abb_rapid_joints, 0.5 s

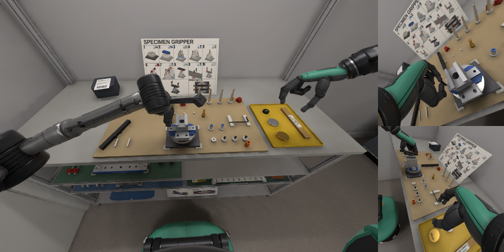R joints 127 79 -118 82 134 -76 -40, 476 -388 184, -25 25 -94, 71 70 0, 50, tips 15 14 124, 24 79 125, 6 79 125, -10 40 66, -22 40 59. L joints 71 34 -67 120 35 -99 69, 482 51 112, 3 6 -100, -100 0 -3, 0, tips 18 -36 106, 19 -55 108, 6 -45 63, -10 -43 56, -22 -42 51. Torso joints 227. Base. Head -3 40. Camera 147 -5 456, 67 -4 -74, -5 -100 1
T_ROB_R: MoveAbsJ [127.1,78.6,-117.8,82.1,134.4,-76.3,-40.2], vmax, fine, tool0;
T_ROB_R: g_MoveTo 49.9;
T_ROB_R: Set_thumb [15.1,14.2,124.5];
T_ROB_R: Set_index [23.6,79.1,125.5];
T_ROB_R: Set_middle [6.0,79.1,125.4];
T_ROB_R: Set_ring [-9.8,40.2,65.9];
T_ROB_R: Set_little [-21.7,39.6,59.2];
T_ROB_L: MoveAbsJ [71.1,33.8,-66.9,120.4,34.5,-99.1,69.1], vmax, fine, tool0;
T_ROB_L: g_MoveTo 0.0;
T_ROB_L: Set_thumb [17.8,-35.8,105.9];
T_ROB_L: Set_index [18.9,-54.6,107.8];
T_ROB_L: Set_middle [6.2,-44.8,62.8];
T_ROB_L: Set_ring [-10.1,-43.1,55.8];
T_ROB_L: Set_little [-22.1,-41.9,51.1];
Set_torso [227.3];
Set_base [0.0,0.0,0.0];
Set_head [-3.0,39.9];

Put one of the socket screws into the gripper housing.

T_ROB_R: g_MoveTo 49.7;
T_ROB_R: Set_index [23.6,79.0,125.5];
T_ROB_R: Set_middle [6.0,79.0,125.4];
T_ROB_R: Set_ring [-9.8,40.2,66.0];
T_ROB_R: Set_little [-21.6,39.6,59.2];
T_ROB_L: MoveAbsJ [69.6,34.0,-68.1,120.3,32.6,-97.9,69.7], vmax, fine, tool0;
T_ROB_L: g_MoveTo 0.3;
T_ROB_L: Set_thumb [18.5,-40.8,103.5];
T_ROB_L: Set_index [19.8,-49.9,105.3];
T_ROB_L: Set_middle [6.2,-44.8,62.7];
T_ROB_L: Set_ring [-10.2,-43.4,55.6];
T_ROB_L: Set_little [-21.7,-42.0,51.2];
Set_base [-0.1,0.0,0.0];
